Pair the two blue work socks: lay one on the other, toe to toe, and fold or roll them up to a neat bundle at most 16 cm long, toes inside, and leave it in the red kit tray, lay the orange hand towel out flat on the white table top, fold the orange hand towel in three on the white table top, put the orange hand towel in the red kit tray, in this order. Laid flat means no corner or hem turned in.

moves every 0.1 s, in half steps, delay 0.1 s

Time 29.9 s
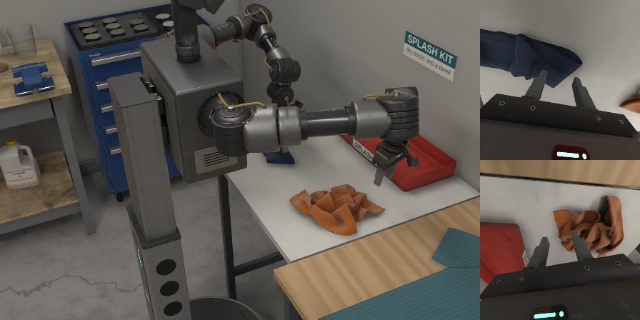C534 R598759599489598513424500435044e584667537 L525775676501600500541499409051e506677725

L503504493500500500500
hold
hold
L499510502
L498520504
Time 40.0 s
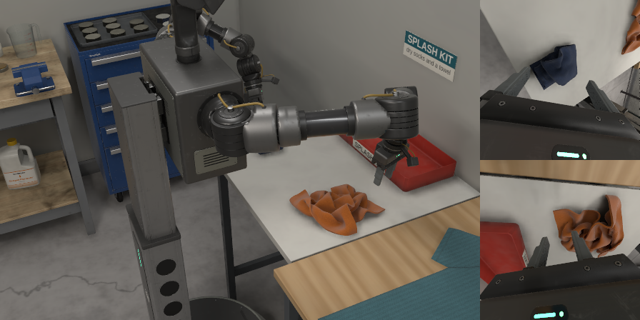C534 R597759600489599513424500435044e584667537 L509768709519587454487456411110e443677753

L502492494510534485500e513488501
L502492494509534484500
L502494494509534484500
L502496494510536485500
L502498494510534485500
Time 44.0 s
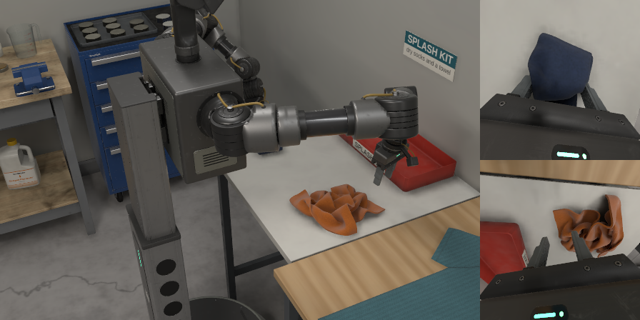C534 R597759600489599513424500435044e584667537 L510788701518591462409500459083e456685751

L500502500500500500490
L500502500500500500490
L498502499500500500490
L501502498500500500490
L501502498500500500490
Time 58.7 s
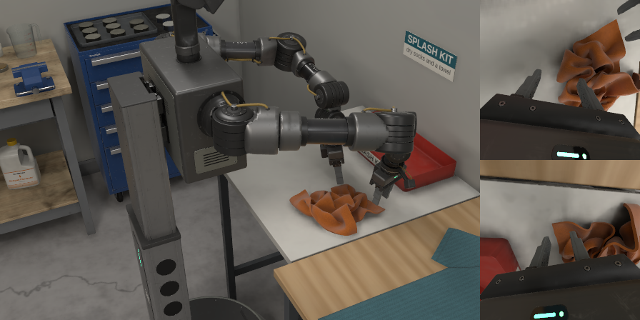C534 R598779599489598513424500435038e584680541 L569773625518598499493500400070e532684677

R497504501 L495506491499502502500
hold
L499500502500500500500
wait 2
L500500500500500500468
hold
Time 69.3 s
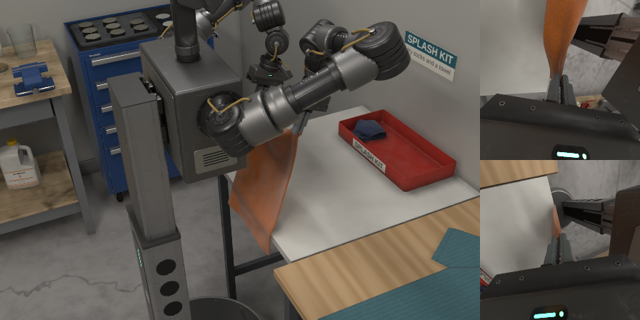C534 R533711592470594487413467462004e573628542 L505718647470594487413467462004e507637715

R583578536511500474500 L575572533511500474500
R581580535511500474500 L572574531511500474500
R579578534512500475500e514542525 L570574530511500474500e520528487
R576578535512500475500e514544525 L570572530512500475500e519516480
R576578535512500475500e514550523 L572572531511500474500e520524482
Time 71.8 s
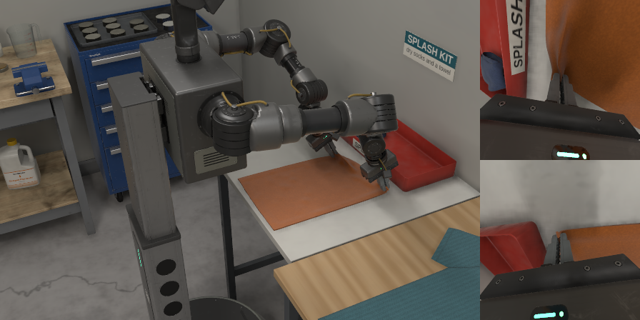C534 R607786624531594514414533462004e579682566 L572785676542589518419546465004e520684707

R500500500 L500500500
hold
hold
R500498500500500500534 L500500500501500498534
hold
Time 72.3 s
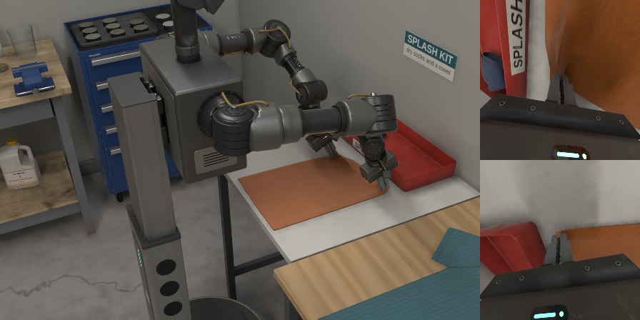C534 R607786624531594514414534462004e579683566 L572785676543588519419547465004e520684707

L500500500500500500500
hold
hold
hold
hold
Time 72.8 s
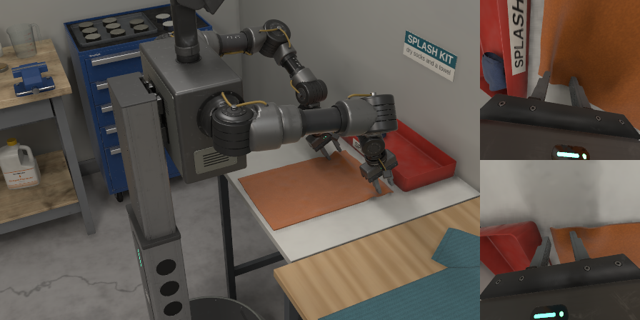C534 R607786624531594514414534462038e579682566 L573785676543588519419547465038e520684707

R498494499 L496496498
R494486498 L494488498
R487472495 L489476495
R477462488499500502500e506464485 L478464491498500504500
R456460480498500506500e508462481 L457464485497500507500
R432470470496502509500e508466481 L438472477495500513500
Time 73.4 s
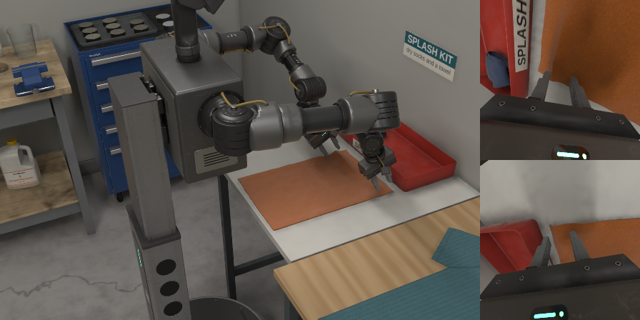C534 R606782624531594514414534462038e580678564 L571781676543588518419547465038e520681708

R413480465495502513500e508476481 L423482471493500517500
R406482460494502515500e505478483 L418482469492500520500
R401486458494500515500e504484484 L412486466491500522500
R401486458494500515500e503488488 L412486466492502520500
R399486457493500517500e501490492 L410486466492502520500
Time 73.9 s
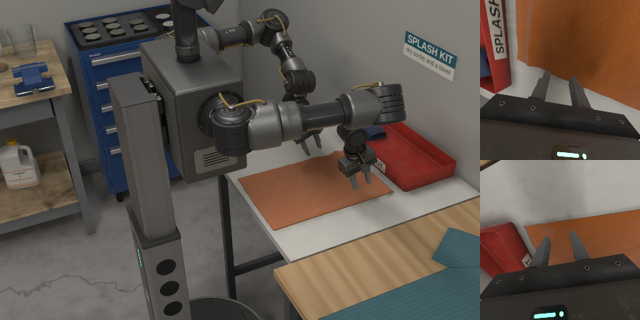C534 R583775614521597510411523462038e582671559 L551775668529595512413532462038e519675709

R399490457491502516500e500494500 L408488467491500522500e500494500
R399496457492502514500e500500504 L410494468492500520500e507492492
R399502457495500511500e500502506 L412502466493500517500e510500485
R399510457496500509500e497518518 L412510466497500514500
R399516457494500509500e494528530 L412514466495500513500
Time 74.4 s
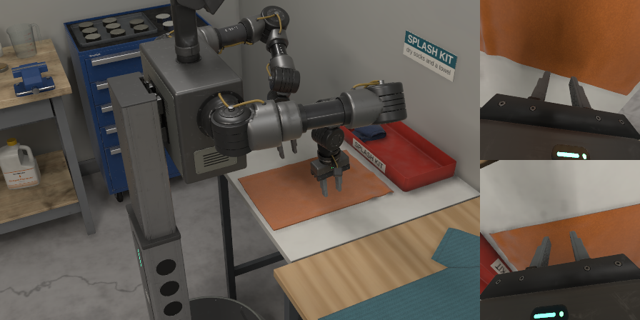C534 R558773603510599505408511462038e582670559 L528773660513599505409514461038e520673708

R401520458494500509500e489536537 L413518469495502511500
R404518461496500509500e486534540 L415518470495502511500
R404518461497500507500 L415520470496500509500
R404518459497500507500 L416518468496500509500
R414516463498500506500 L421516470497500507500
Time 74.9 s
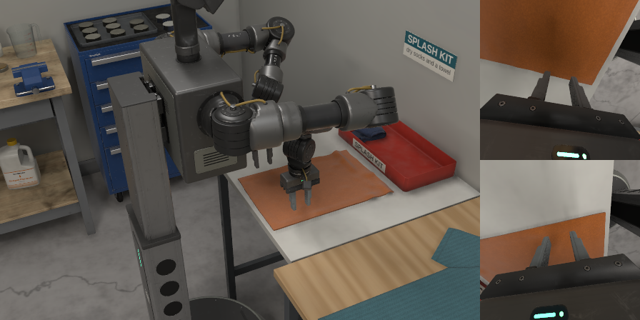C534 R532777592503600501408503462038e579679569 L506777651504600501408504462038e524681701

R425516467 L431514472498500506500
R447512476 L448512479
R465508486499500502500 L467508486
R483504493 L483504493
hold
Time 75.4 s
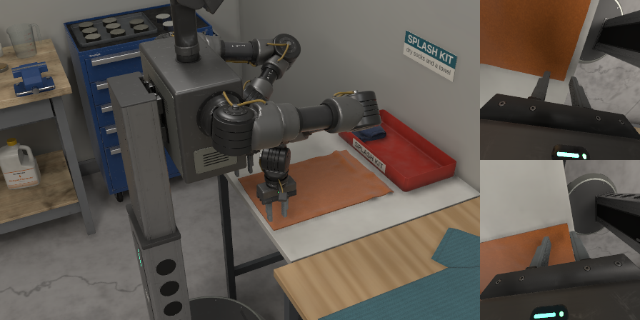C534 R516780585500600501408501462038e572689582 L491780645500600500408500462038e527691689

hold
L500500500
hold
R498504499 L500504500
R497512501 L504512502
R498522504 L506524502
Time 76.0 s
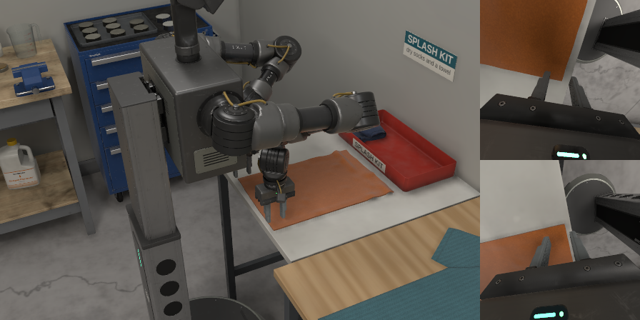C534 R515781584500600500408500462038e571690582 L490781645500600500408500462038e527691688

R498530504 L506532502
R497534501 L503532503
R499526502 L502526501
R500518500 L500518500
hold
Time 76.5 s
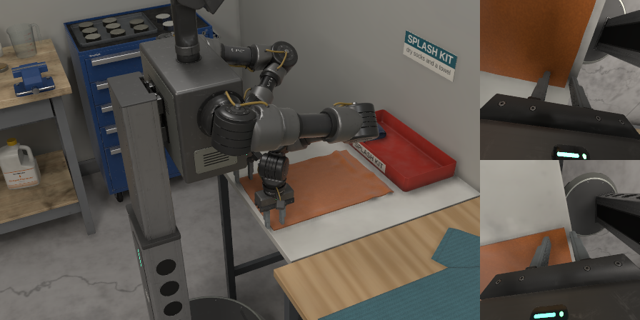C534 R514788585500600500408500462038e571697580 L491788645500600500408500462038e524698692

hold
hold
R500506500497500501462 L498506499499500502462
hold
hold
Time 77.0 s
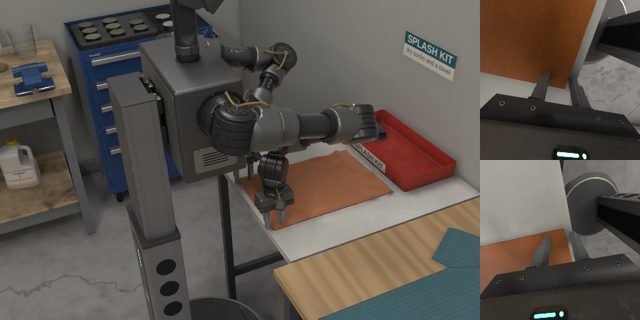C534 R514788585501600500408501461033e571697580 L491788645501600500408501462036e524699692

R497506497
hold
hold
hold
hold
R499494497498500504500 L498492499500500504500
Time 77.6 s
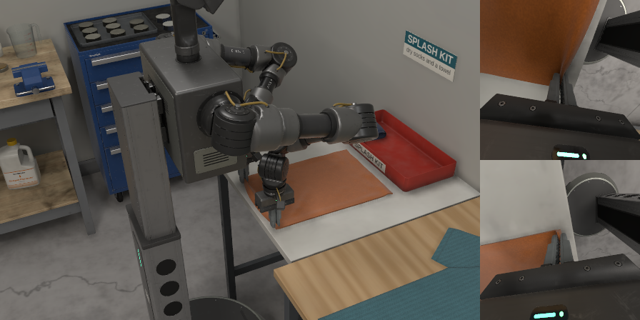C534 R514788585500600500408500461004e571697580 L491788645501600500408501462004e524699692

R499478497497500507500 L500476500498500510500
R502454501495502513500e527446476 L504452502494500515500
R506432502492500519500e532422463 L506432502493500517500
R516426509493500517500e536414454 L515428506493500517500
R530430512495500513500 L530432510495500513500
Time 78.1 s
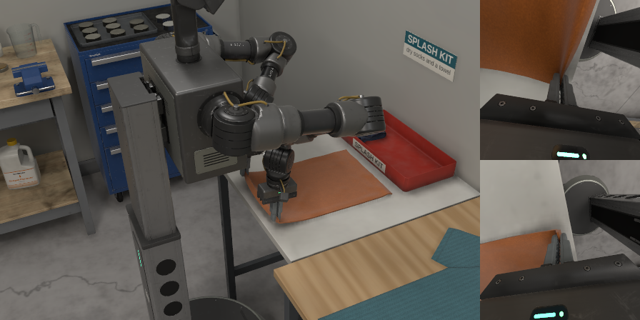C534 R515780585492600497408492462004e575687576 L491779646492600497408492462004e524689698

R550444520 L551442518e481422546
R569454528500500500500 L569454526500500500500e480428539
R580464532502500496500 L580464531502500496500
R585472535502500494500 L584472532502500494500
R583486536500500500500 L583486534500500500500
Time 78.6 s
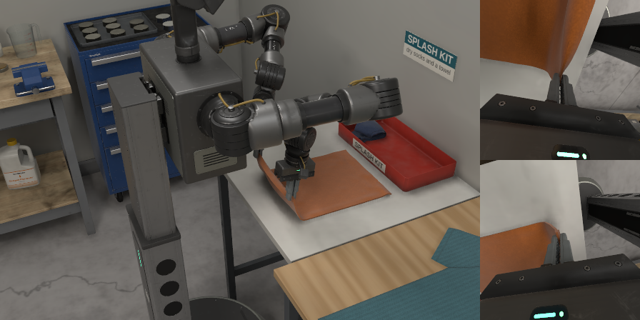C534 R529766591488599495408487462004e581669563 L505765651488599495408487462004e520670708

R582502533498500506500 L582502533498500506500
R580518532495500513500e503508482 L580520532495500513500
R578532532493500517500e501516498 L577532529493500517500
R572542529492500519500 L571542527493500517500
R563548526493500517500 L564548524494500515500
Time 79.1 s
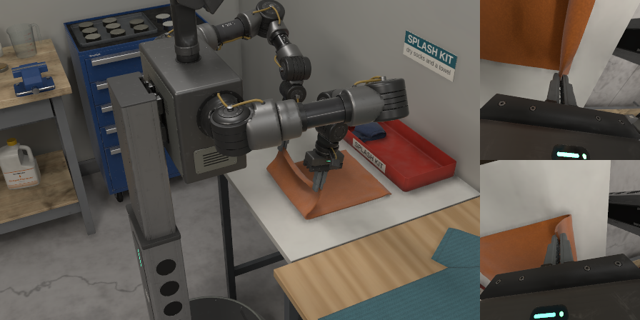C534 R550767600481598492410480462004e582667557 L526767659481598493410479462004e517669713

R552552521495500513500 L554552520495500513500
R544556518495500511500 L544556518495500511500
R539554516497500507500 L537554515497500507500
R535546514498500506500 L533546514498500506500
R526534511 L524532510
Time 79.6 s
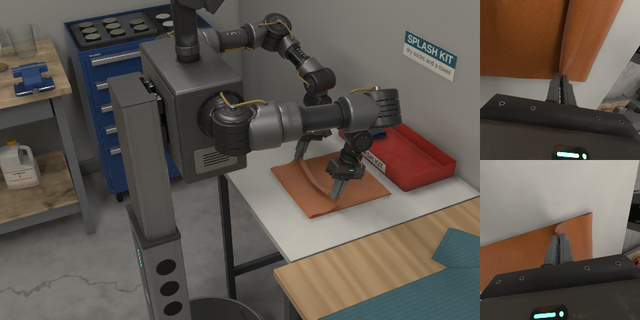C534 R563780605469594488413467464004e580678564 L540780664470595488413467464004e521679705

R515520506 L517520507
R505508504 L507510503500500500500
R502502501
hold
hold
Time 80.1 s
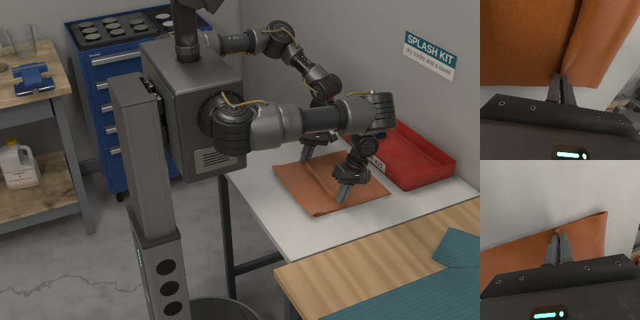C534 R567785607469594487413466464004e579682568 L544785666469594487413466464004e523683701

hold
hold
R498498499500500500534 L498498499500500500534
hold
R500500500
hold
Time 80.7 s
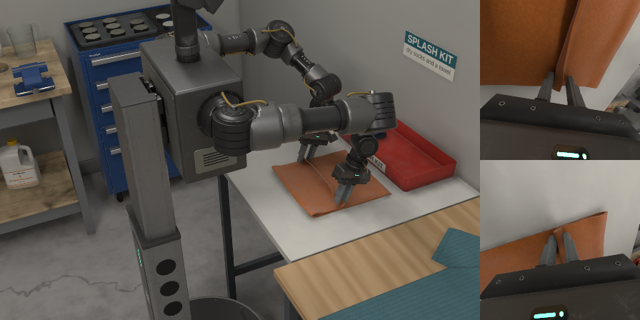C534 R567785607469594487413466464023e579681567 L543785666469594487413466464032e523683702

hold
hold
R502496501 L502496501
R504488502 L504490502
R509478504 L511478505
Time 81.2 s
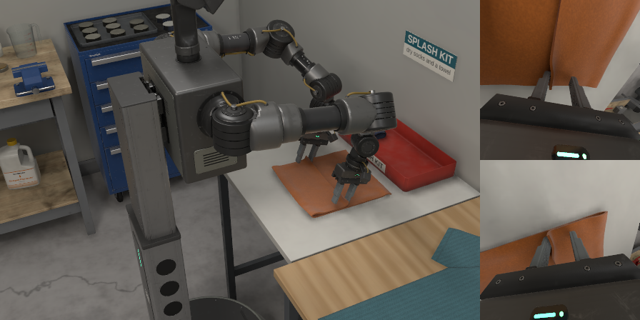C534 R568785607469594487413466464038e579681568 L544785666469594487413466464038e523683702

R517466507 L517466507
R532464513502502494500 L532464513502500494500
R549470518505502487500e500466504 L548470520505500487500
R570480524508500480500 L566480529508502480500
R587490531511500474500 L584492536511502474500
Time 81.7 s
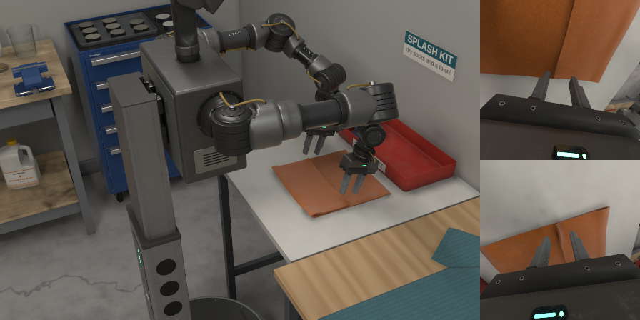C534 R576777610474596490411472464038e579675568 L552777669474596490411472463038e524677701

R594498534512500470500 L592500539512500470500
R594504534512502470500 L594504540512500470500
R586508533511500474500 L584508536511500474500
R571516527508500481500 L570514530508502481500
R554520520e488532523 L554518522505502489500
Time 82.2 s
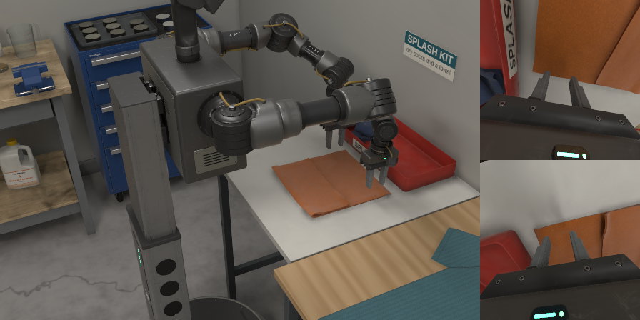C534 R599778619497600499407497462038e578674571 L574778679497600499407497462038e526676697

R533518514502500496500e491530522 L535518514
R517512507 L519512508
hold
R500500500
L498500499
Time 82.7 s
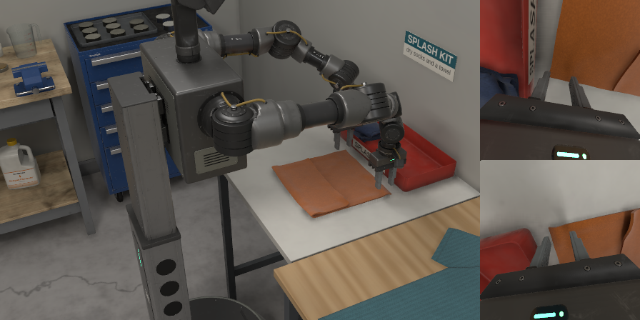C534 R605781621499600500407500462038e576679576 L581781682500600500407500463038e528680692

hold
hold
hold
R503508503 L504508500
R508518507 L511518500
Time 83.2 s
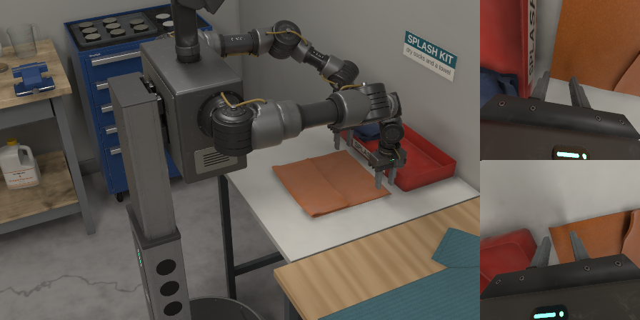C534 R605781621500600500407500462038e576679575 L581781682500600500407500463038e528680692

R508530507e488538519 L512530498
R506536507e487542516 L511534500e501542477
R501532503 L504530500e500538485
R502520501 L500522500
R500508500
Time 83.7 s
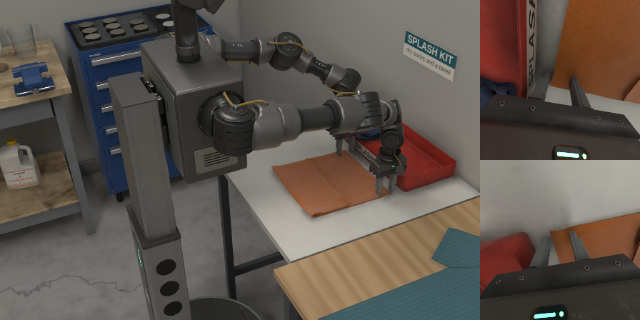C534 R607788622499600500407499462038e573687579 L583788682500600500407500463038e528688687

hold
R500506500
hold
hold
R500506500500500500462 L500506500500500500462
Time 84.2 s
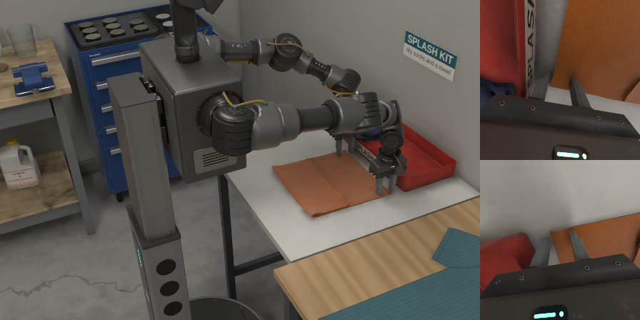C534 R607788622499600500407500462038e573688580 L583788682500600500407500463038e528689686

hold
hold
hold
hold
hold
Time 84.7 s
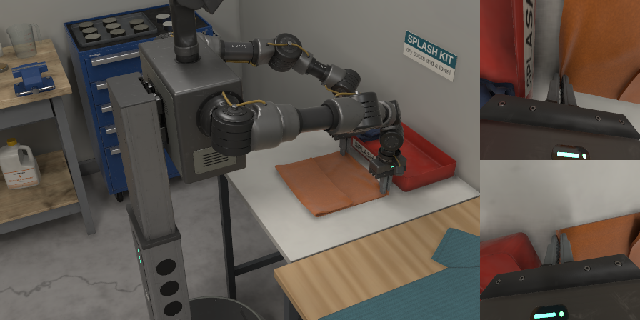C534 R606788622499600500407500462004e573688580 L582788682500600500407500463004e528689686

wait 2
R498494499 L498496499
R491480496 L491482496
R480458492 L481460492
R470438488 L470438488
R459428483501500498500 L459428483
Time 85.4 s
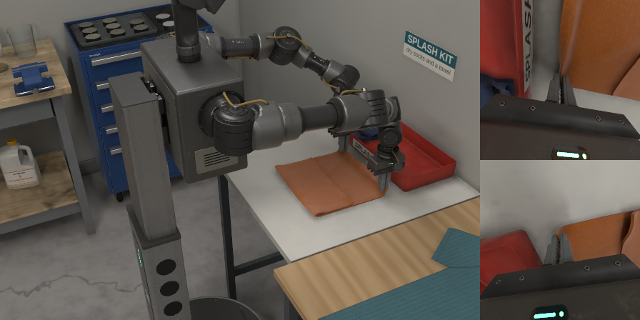C534 R604783621500600500407500462004e576684576 L580783681500600500407500463004e528684691

R451432482 L452430480501500498500
R442440479502500496500 L444438477500500496500
R435448474502502494500 L435448474500500494500
R430456471504500491500 L430458471503500493500
R425466472505500489500e507468462 L424466469505500489500
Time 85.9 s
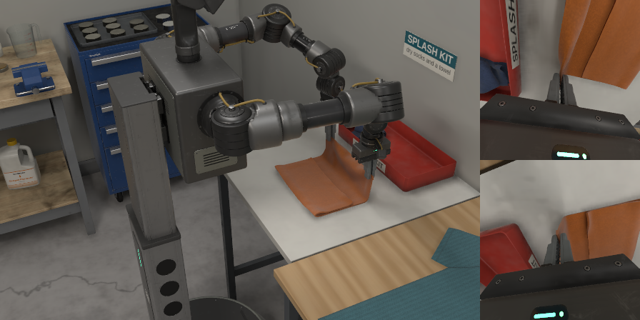C534 R590767616504600502407505463004e581671562 L566767675505600501407505463004e521670706

R421484470505500487500 L423484467505500487500
R424502469503500486500 L424502469506500485500
R423520471505500483500 L424520469507500483500
R423532471507500483500 L424532469507500483500
R429540473507500483500 L430538471507500483500
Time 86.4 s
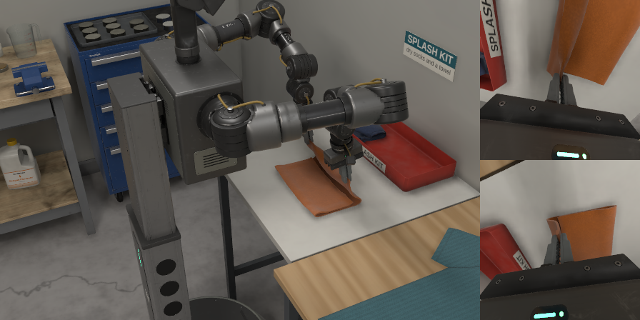C534 R570766608518598507409519463004e582668556 L547766667518598507409519463004e517669713

R437542474506500485500 L437542474506500485500
R444548479505500487500 L446548478505500487500
R451552482505500489500e482550551 L452552480505500489500
R458550485502500490500 L459550483504500491500
R462544487503500493500 L463544485503500493500e516544461
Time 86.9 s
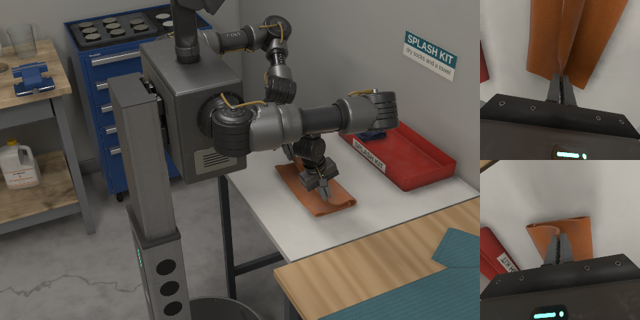C534 R555778602529595512412531464004e580680566 L532778661529595511412531465004e521680706

R472530489e483528532 L472530489
R482518491e488508525 L481518492
R493508495 L493508497
hold
R500500500
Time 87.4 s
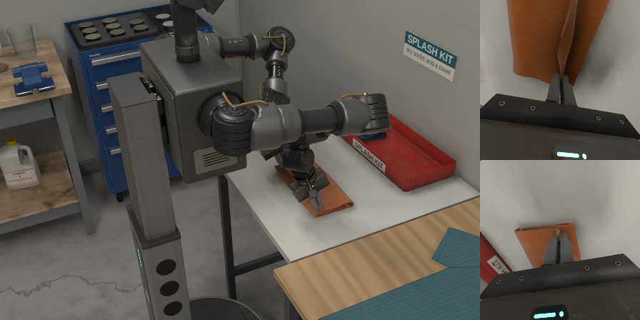C534 R550784600531594513413534465004e577686573 L527784659532594512413534465004e523688700

L500500500501500498500
R500500500501500498500
hold
hold
R500500500500500500534 L500500500500500500534
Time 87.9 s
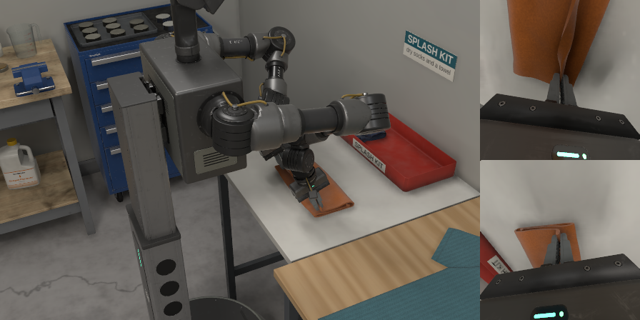C534 R550784600532594513413534465004e576686573 L527784659532594512413534465004e523688700

hold
hold
hold
L500500500
hold
